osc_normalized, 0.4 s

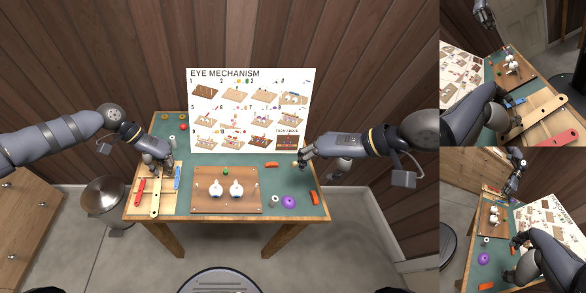R 388 -250 1034, 0 1 -100, 50 87 0, 51, tips 15 14 124, 23 79 125, 7 80 125, -10 40 66, -21 40 59. L 449 185 921, -22 1 -98, 1 100 0, 11, tips 16 -29 125, 15 -65 126, 6 -44 74, -10 -40 66, -21 -39 60. Base. Head 0 52. Camera 125 0 1472, 61 0 -79, 0 -100 0

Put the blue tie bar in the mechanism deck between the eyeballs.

[0.000, 0.000, 0.000, 0.000, 0.000, 0.000, -0.06, 0.000, 0.000, 0.000, 0.000, 0.000, 0.000, 0.000, 0.000, 0.000, 0.000, 0.000, 0.000, 0.000, 0.000, 0.000, 0.001, -0.056, -0.004, 0.000, 0.000, 0.000, 0.78, 0.000, 0.000, 0.000, 0.000, 0.000, 0.000, 0.000, 0.000, 0.000, 0.000, 0.000, 0.000, 0.000, 0.000, 0.000, 0.000, 0.000, 0.000, 0.000, 0.000]
